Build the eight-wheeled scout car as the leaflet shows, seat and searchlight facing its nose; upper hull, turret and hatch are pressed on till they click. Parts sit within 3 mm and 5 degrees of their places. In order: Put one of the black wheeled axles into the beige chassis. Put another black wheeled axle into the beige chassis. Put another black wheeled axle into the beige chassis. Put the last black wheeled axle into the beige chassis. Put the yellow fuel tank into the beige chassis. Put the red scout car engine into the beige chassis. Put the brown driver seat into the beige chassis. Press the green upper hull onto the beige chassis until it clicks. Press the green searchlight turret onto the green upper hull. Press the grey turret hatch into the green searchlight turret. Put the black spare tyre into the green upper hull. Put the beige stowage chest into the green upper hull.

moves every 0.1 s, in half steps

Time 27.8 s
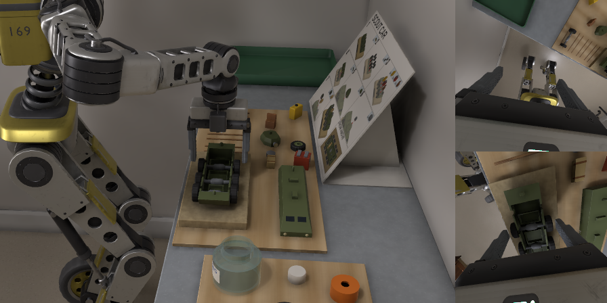C530 R496650504500600500600500495095e449583450 L470584622500600500516500401110e434542683

R505468554
R507480584
R508490602
R509494608500500500504
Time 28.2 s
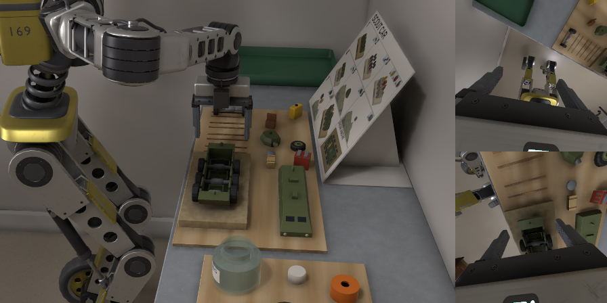C530 R498646522500600500600500495096e463578457 L470584622500600500516500401110e434542683

R509498610
R511500610e586478587
R509500610
R509498608500502500500
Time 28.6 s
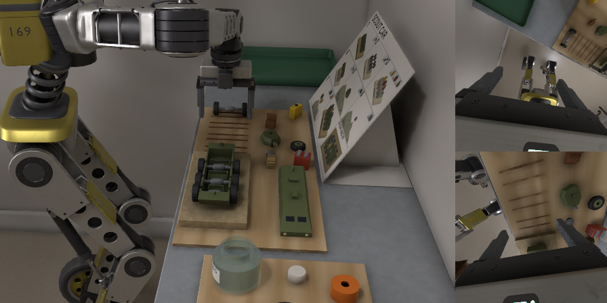C530 R500646546500600499600500494099e481573475 L470584622500600500516500401110e434543682

R509500610
R509502610
R511504608e540498602
R509508604e530500598
